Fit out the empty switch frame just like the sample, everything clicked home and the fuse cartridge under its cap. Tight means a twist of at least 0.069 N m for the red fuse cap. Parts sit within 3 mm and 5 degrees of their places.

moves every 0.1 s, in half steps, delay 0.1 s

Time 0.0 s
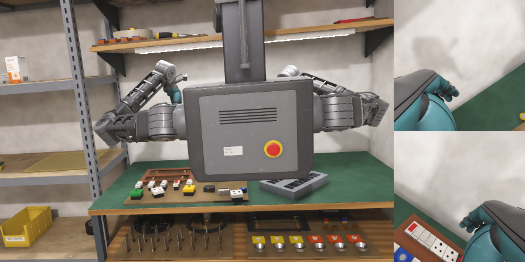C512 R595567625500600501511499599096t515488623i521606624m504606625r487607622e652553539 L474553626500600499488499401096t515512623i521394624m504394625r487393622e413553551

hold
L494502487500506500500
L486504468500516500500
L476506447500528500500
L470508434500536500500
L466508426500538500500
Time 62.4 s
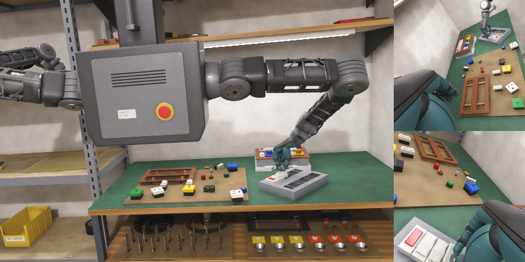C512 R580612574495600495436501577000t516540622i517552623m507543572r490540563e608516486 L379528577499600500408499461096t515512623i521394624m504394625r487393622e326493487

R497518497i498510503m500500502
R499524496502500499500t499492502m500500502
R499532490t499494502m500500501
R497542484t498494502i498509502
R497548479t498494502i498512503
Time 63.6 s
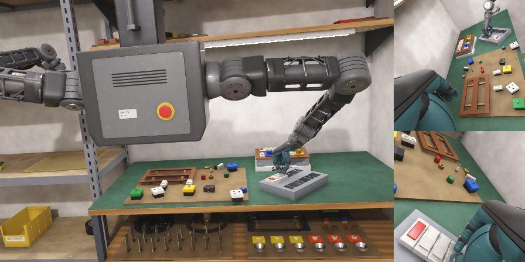C512 R580615573500600502436499577000t516538622i516557624m507543574r490540566e608515484 L379529577499600500408500461096t515512623i521394624m504394625r487393622e326493487

R496510498t497476504i496521503
R497500503t497474503i496522503
R498484501t498477502i497520502
R495462504t501504499i498514501
R490452503497510503500t502513499i501492499
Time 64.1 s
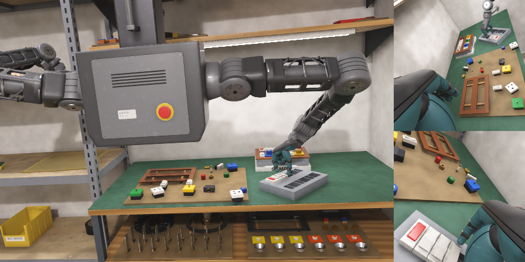C512 R580614573500600500436500577031t513514626i513577627m507543574r490540566e608515484 L379528577499600500408499461096t515512623i521394624m504394625r487393622e326494487

R480462501495524507500t502510499i502490499
R467480502494532508500t501492499i502503499
R462494501495534510500
R462502501493536511500
R463506500495538512500
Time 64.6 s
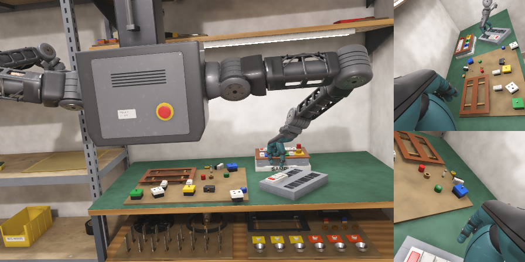C512 R573606574495600497453500588029t515517625i515578626m507543574r490540566e608510481 L379528577499600500408499461096t515512623i521394624m504394625r487393622e326493487

R462506501495538512500
R462506498496538511500
R462506498496538511500
R463506500498538513500
R463504500499536511500
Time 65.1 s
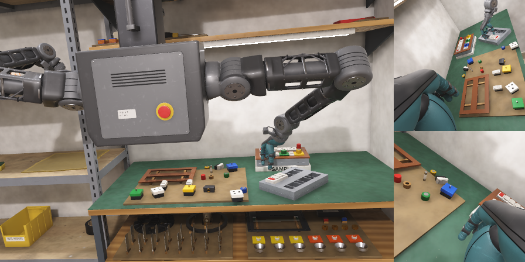C512 R562607574481598497488501599034t515513625i515581626m507543574r490540566e608512483 L379528577499600500408499461096t515512623i521394624m504394625r487393622e326493487

R463504500502536512500
R462506498502538512500
R463506500500538513500
R463504500502538512500
R462504498505538512500
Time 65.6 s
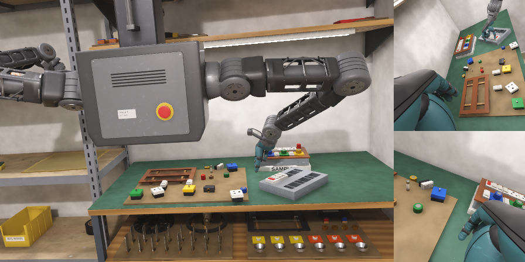C512 R552608574472596504518501598034t515513625i515581626m507543574r490540566e608516484 L379528577499600500408499461096t515512623i521394624m504394625r487393622e326493487

R461504497505538512500
R461506497505536512500
R461506497505536512500
R461506494506538510500
R461504494508538509500e490548532
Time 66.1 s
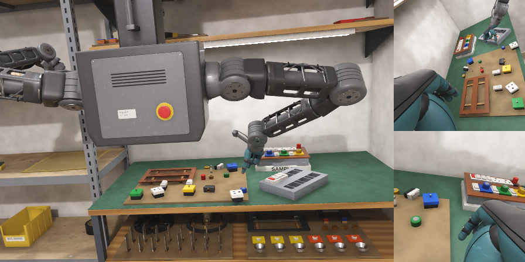C512 R541609574465592521552500585034t515513625i515581626m507543574r490540566e607526491 L379528577499600500408499461096t515512623i521394624m504394625r487393622e326493487

R459506493508536509500e487550534
R461506491508536509500e483556536
R459506485508536509500
R459506485509536508500
R459506485508536506500
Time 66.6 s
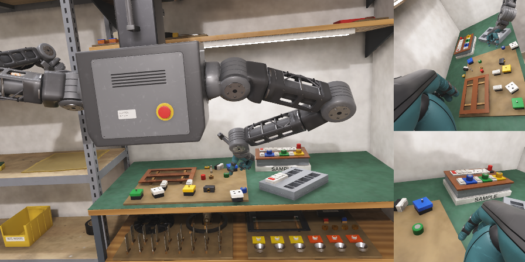C512 R531610572467587537575500566034t515513625i515581626m507543574r490540566e603538498 L379528577499600500408499461096t515512623i521394624m504394625r487393622e326494487

R459506485510536505500
R457506484510536505500
R456506479511536504500
R456506479511538504500e431592496
R456506479511536504500e421596475
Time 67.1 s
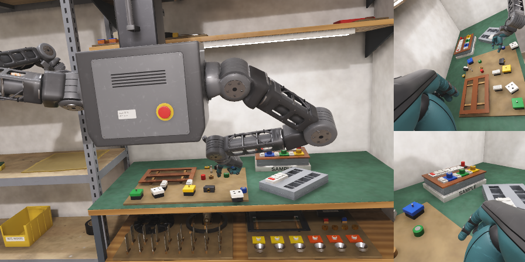C512 R521611569478581554593500538034t515513625i515581626m507543574r490540566e592559505 L379528577499600500408499461096t515512623i521394624m504394625r487393622e326494487

R456506477513536502500e414592463
R456506477514536501500e407586458
R455506478513536502500e392582435
R455506478511536501500e377574408
R458506475513538500500e367558403
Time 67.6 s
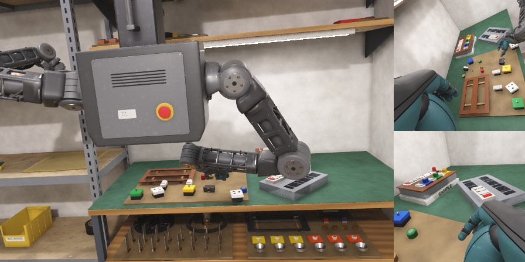C512 R509613563498573568600501502034t515513625i515581626m507543574r490540566e561586489 L379528577499600500408499461096t515512623i521394624m504394625r487393622e326493487

R456508477513538497500e368540416
R456512479513536497500e375524433
R469522485509524498500e405510447
R485534492504512499500e444500459
R499528498e475498474
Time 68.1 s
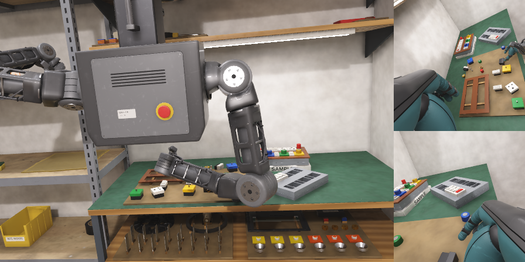C512 R500617558520567572596500473034t515513625i515581626m507543574r490540566e533592473 L378528577499600500408499461096t515512623i521394624m504394625r487393622e326493487

R500512500
hold
R500500500
hold
hold
R506514513e490500495
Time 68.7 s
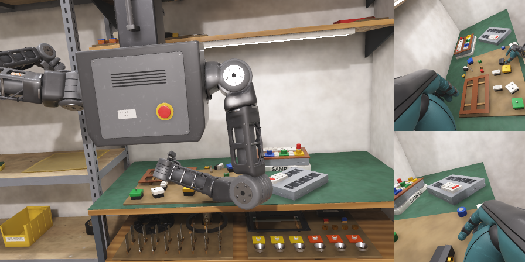C512 R500620558520567572596500473034t515513625i515581626m507543574r490540566e532592471 L379528577499600500408499461096t515512623i521394624m504394625r487393622e326493487

R512526527499500498500e481500493
R510530531e483500501
R508526528
R506516516
R502506506
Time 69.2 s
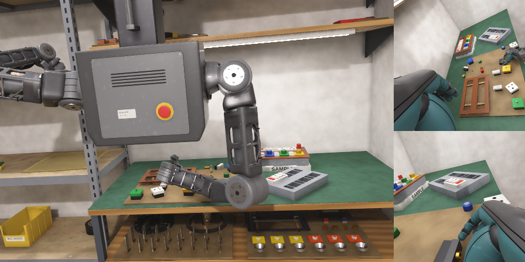C512 R502626564521567571596499472034t515513625i515581626m507543574r490540566e529592472 L379528577499600500408499461096t515512623i521394624m504394625r487393622e326493487

hold
Rt500507500i500495500
hold
Ri500495500
Rt500501500
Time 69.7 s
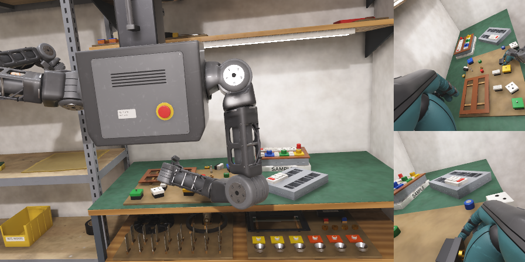C512 R503626564521567571596499473028t515517625i515577626m507543574r490540566e529592472 L379528577499600500408499461096t515512623i521394624m504394625r487393622e326493487

Rt501516497i502483497m500500498r500500499
Rt503533490i504467490m500500497r500500497
R500496500t504542484i505460484m500500497
R500476500t504536487i505465487m500500497r500500497
R503456500498498501500t503533489i503467488m500500497r500500497e495498485
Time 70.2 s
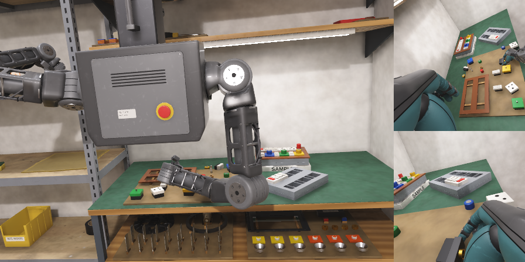C512 R502626564521567571596499473023t515521624i516574626m507543572r490540563e529592472 L379528577499600500408499461096t515512623i521394624m504394625r487393622e326493487

R518452506491488502500t503528492i503471491m500500497e506494474
R535460510486478502500t501521495i504478495m500500497r500500497e533492474
R546474514483470501500t501516497i503483497m500500497r500501497e550490476
R549486514481468503500t500512498i502487498m500500497e544488468
R547492515480468501500t500509498i501490498m500500497r500501497e546486474
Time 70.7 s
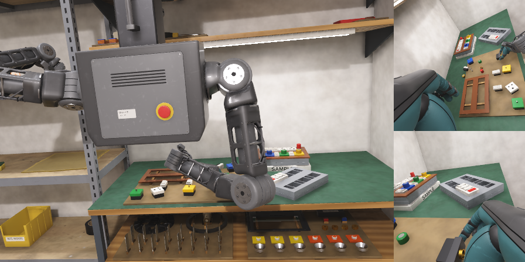C512 R508616566510573567599499486024t515520624i515574626m507544567r490541559e534590467 L379528577499600500408499461096t515512623i521394624m504394625r487393622e326493487

R547494515480468498500t500508499i501492499r500501498
R548494517480466498500t501509498i502491498m500501498r500501499
R547494515480466498500t501514497i502486497
R546494514480468496500t502520496i502481496r500501500
R546494516481468493500t502525494i502476494
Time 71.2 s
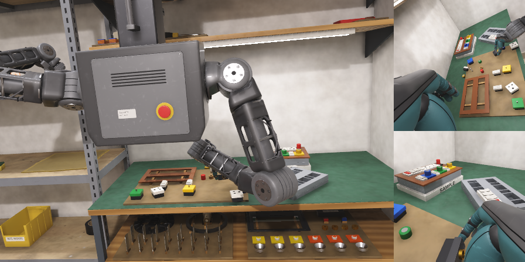C512 R520615569491585553599499517025t515519624i516574625m507544564r490542557e549586464 L379528577499600500408499461096t515512623i521394624m504394625r487393622e326493487

R547496518481468493500t502529492i503473492e569478520
R547494518481468493500t503528492r500500499
R547494518482468491500t502526493i504475493
R544494515482468491500t502524494i504476494
R544494515482468489500t502522495i504478495
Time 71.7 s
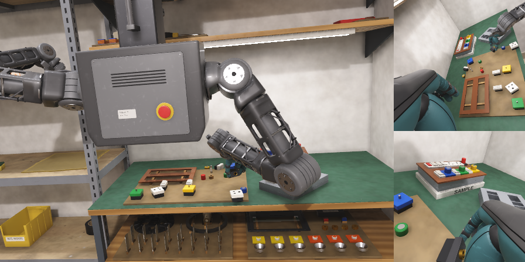C512 R532613573485593533589499545024t515520624i514574625m507545563r490543556e566580469 L379528577499600500408499461096t515512623i521394624m504394625r487393622e326493487

R546494516482468489500t502520496i503480496m500501499
R546496516484468487500t502519496i502481496
R543496516486466486500t501518496i501482496e558456524
R543496516486468486500t502517496i501483496
R543494516487468485500t501516497
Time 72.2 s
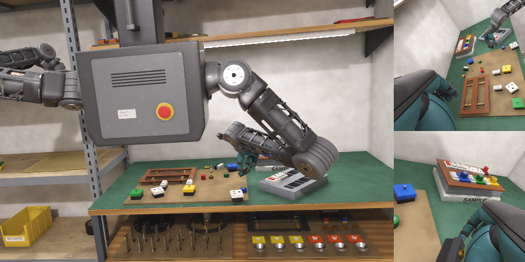C512 R543612576488598514571499570025t515520624i516574626m507545562r490543556e581571474 L379528577499600500408499461096t515512623i521394624m504394625r487393622e326493487

R541496515489468483500i501484497
R543496513489468483500t502517497i502483497
R544496515490468482500
R541494515490466482500
R540496513493468482500
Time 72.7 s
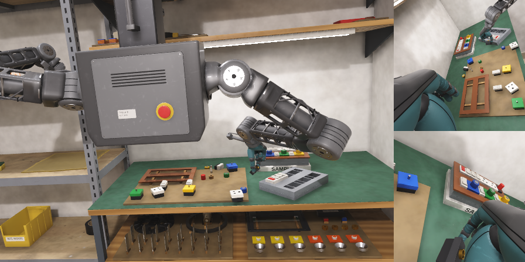C512 R556611580503600500545498589025t515520624i515574626m507545562r490543556e594557480 L379528577499600500408499461096t515512623i521394624m504394625r487393622e326493487

R541496515493468482500t500515497i501485497
R542498512494468481500
R542496512496468480500t501514497i501486497
R542496512497468481500
R542496512499468480500
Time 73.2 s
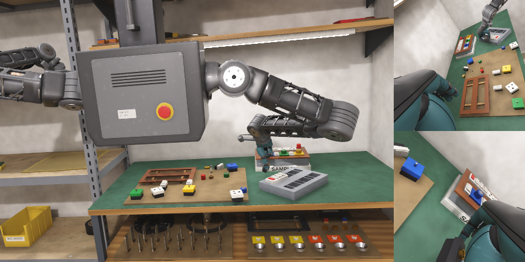C512 R567610583519598498519498598025t515520624i515574626m507545562r490543556e600547482 L379528577499600500408499461096t515512623i521394624m504394625r487393622e326493487

R542496512499466480500t501515497
R540498510500466479500t501518496i502483496
R540498510502468480500t501519496i502482496
R542498509503468482500
R543496511504468480500
